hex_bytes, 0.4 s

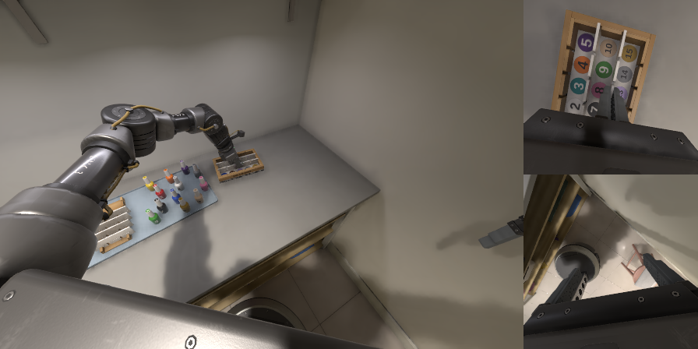R 565 391 140, 0 100 0, 98 0 -18, 110. L -109 582 594, 32 94 13, 38 0 -93, 3. Base. Head 10 48. Camera 619, 0 74 67, 100 0 0

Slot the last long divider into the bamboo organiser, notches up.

800800800800800800000800800800800800800D84800800800800800
